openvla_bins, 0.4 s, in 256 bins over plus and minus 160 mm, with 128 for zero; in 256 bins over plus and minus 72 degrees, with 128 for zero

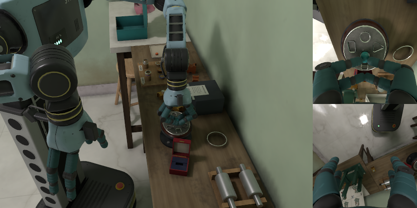R -152 121 566, 1 77 64, 32 -61 72, 112, tips 19 -66 131, 19 66 131, -19 66 131, -19 -66 131. L 69 68 914, 5 90 44, 99 -10 10, 7, tips 19 12 109, 19 -12 109, -19 -6 107, -19 6 107. Base. Camera 717, -1 -77 -64

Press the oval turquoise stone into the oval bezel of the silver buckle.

128 128 128 128 128 128 255 128 128 128 128 128 128 128 128 128 128 128 128 128 132 131 128 128 128 0 128 128 128 128 128 128 128 128 128 128 128 128 128 128 128
